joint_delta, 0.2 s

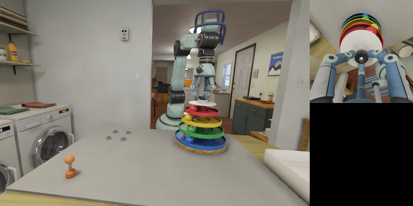R joints -15 4 88 -3 77 163, 425 109 249, 0 0 -100, -84 -54 0, 32, tips 0 -25 146, 22 13 146, -19 11 147. Torso joints 202. Base. Camera 1110 -45 321, -98 -11 -17, -12 99 2

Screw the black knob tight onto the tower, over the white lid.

R502500498500501348506t500497500i503502500m498503500 B500500500
